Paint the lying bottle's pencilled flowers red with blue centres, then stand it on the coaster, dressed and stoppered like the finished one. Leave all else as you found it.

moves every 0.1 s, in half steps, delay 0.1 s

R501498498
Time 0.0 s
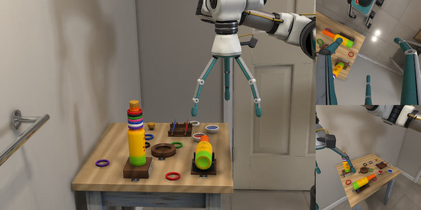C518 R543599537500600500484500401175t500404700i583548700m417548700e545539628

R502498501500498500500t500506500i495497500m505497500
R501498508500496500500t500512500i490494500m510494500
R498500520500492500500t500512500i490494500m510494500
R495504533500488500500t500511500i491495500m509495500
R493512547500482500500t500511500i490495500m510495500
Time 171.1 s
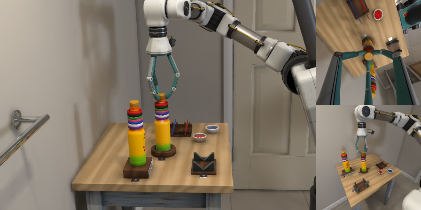C518 R498610611500600499543499410023t500484698i515510699m483510698e550553684

Rm536479482
hold
hold
R503506497t500513496i481490493m519489493
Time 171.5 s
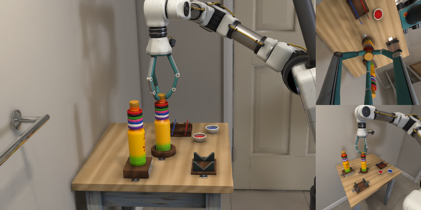C518 R498610611500600499543499410023t500484698i515510698m483510698e550554684

R503500497t500499500i500500501m500500501
Ri501500500m499500500
Rt500499500i501501500m499501500
Rt500499500i501501500m499501500
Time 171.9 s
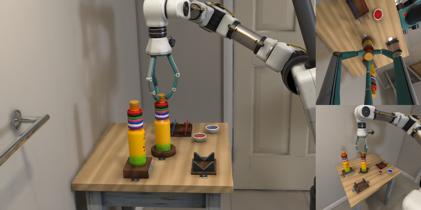C518 R498611611501600499543499410027t500482698i517511699m481511699e550554684

R503498497t500498500i501501500m498501500
Rt500490500i508504500m492504500
R501500498t500484501i513507500m488507500
R501502498t500481501i516508500m485508500
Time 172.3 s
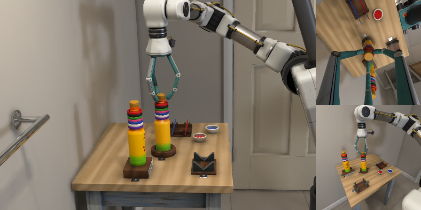C518 R498611611501600499543499410040t500474698i522514699m476514699e550554684

R501504498t500486501i513507501m489506501
R503508497i508504500e499502502
R503510497
R503516497
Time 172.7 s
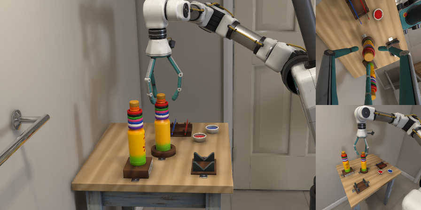C518 R497612611501600499543499410073t500457700i537522700m463522700e550554684

R501526496
R500546497502500501500
R501566496
R502588494e488538514
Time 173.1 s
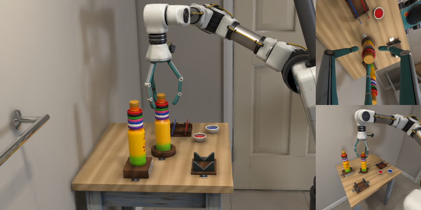C518 R497617611501600500543500410074t500457700i538522699m463522700e550555685

R502604494
R503610497
R503602497
R503582500
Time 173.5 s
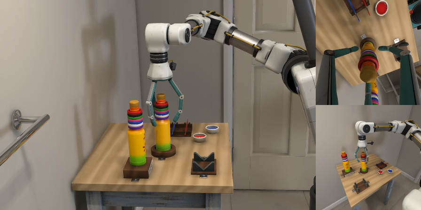C518 R497633610500600500543500410074t500457700i538522699m462522700e548562687

R501562498e490530505
R501544498
R503534497
R503528497
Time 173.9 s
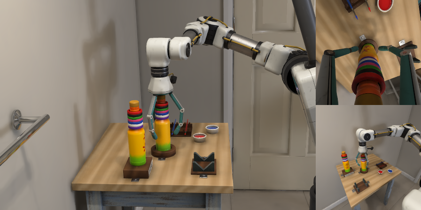C518 R497644610500600500543500410074t500457700i538522699m462522700e546567688

R503526497
R501532498
R501540498
R503546500
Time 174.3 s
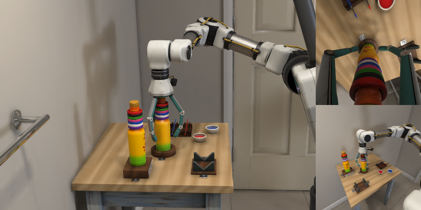C518 R497645610499600499543500410074t500457700i538522699m462522700e546568688

R503550500
R504552501
hold
hold
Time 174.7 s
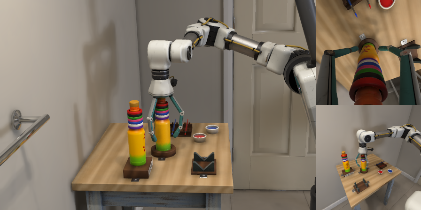C518 R497645610498600499543500410074t500457700i538522699m462522700e545569688

hold
R504540501
R506526500
R506508500
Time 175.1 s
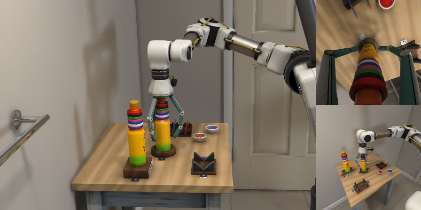C518 R497645610499600499543500410074t500457700i538522699m462522700e545570688

R506486500e506484500
R506456500
R504424498
R504386498
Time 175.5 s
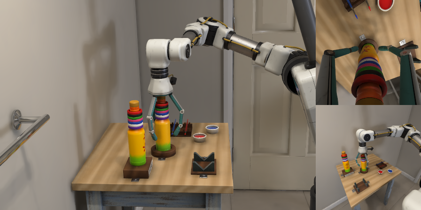C518 R497643610500600500543500410074t500457700i538522699m462522700e546568688

R504364498e519440485
R503356497e517436480
R503352497e518438476
R504352495e517442472
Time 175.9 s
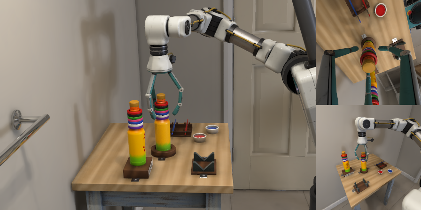C518 R497622610500600500543500410074t500457700i538522699m462522700e549559686

R511356496e521440473
R539374492
R574398485
R601430479
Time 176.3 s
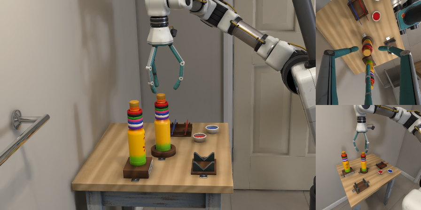C518 R500600610500600500543500410074t500457700i538522699m462522700e552548682

R609456479e537472522
R595476483e531478519
R570486487e522486514
R542494492e511496509
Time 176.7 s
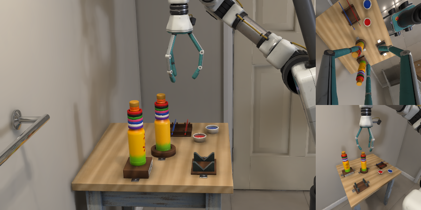C518 R516592607499600500543500410074t500457700i538522699m462522700e559542685

Re506498505
hold
R503498497
hold
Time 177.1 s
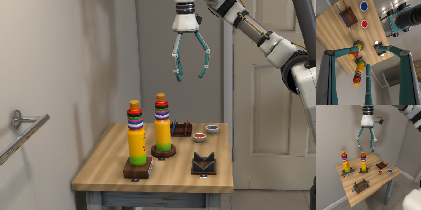C518 R520592607500600500543500410074t500457700i538522699m462522700e561541685

hold
hold
hold
hold
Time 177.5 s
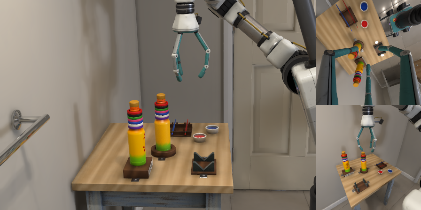C518 R520592607500600500543500410074t500457700i538522699m462522700e561541685

hold
hold
hold
hold
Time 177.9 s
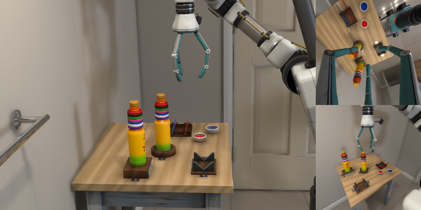C518 R520592607500600500543500410074t500457700i538522699m462522700e561541685

hold
hold
hold
hold
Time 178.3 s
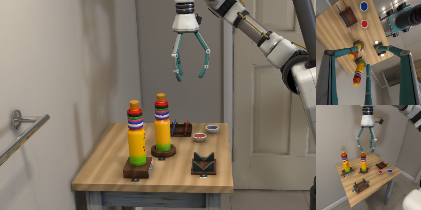C518 R520592607500600500543500410074t500457700i538522699m462522700e561541685

hold
hold
hold
hold
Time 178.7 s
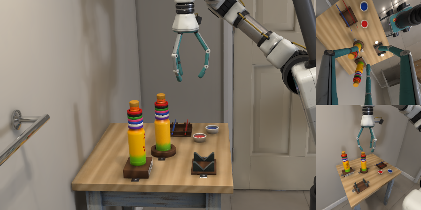C518 R520592607500600500543500410074t500457700i538522699m462522700e561541685

done
